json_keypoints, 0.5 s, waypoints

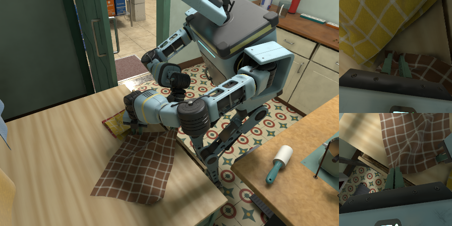R 368 157 246, 28 45 -85, 85 -53 0, 2. L 520 86 178, -1 -5 -100, -89 46 -1, 19. Base. Camera 649 806 974, -27 -68 -68, -94 34 4
{"right": {"points": [333.6, 102.8, 347.5, 358.5, 162.7, 246.0, 377.0, 151.1, 246.0]}, "left": {"points": [521.5, 92.3, 297.7, 502.6, 95.4, 177.6, 537.4, 77.5, 178.1]}, "base": [0.0, 0.0, 0.000]}

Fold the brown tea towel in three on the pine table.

{"right": {"points": [333.9, 103.1, 347.5, 359.6, 162.6, 246.0, 376.5, 151.9, 246.0]}, "left": {"points": [518.1, 95.1, 293.7, 502.6, 95.9, 173.7, 530.9, 81.2, 174.2]}}
